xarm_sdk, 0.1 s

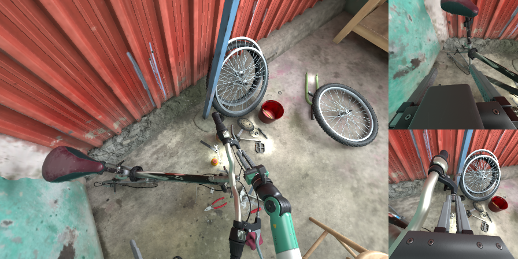R 309 -272 639, 85 -11 -52, -13 -99 0, 10. L 163 279 674, 68 33 -66, 44 -90 0, 80. Base. Camera 251 -23 1326, 33 -15 -93, -41 -91 0
right.set_servo_cartesian([308.7, -271.9, 639.3, 179.7, -58.6, -7.1])
right.set_gripper_position(103)
left.set_servo_cartesian([163.2, 279.2, 674.4, -179.8, -48.7, 25.6])
left.set_gripper_position(850)
base.move(0.0, 0.0, 0.0)

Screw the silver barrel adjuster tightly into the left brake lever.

right.set_servo_cartesian([309.7, -272.4, 638.0, 201.5, -56.6, -26.8])
right.set_gripper_position(79)
left.set_servo_cartesian([163.5, 279.2, 674.1, -179.8, -48.7, 25.7])
base.move(-0.2, -0.1, 0.0)
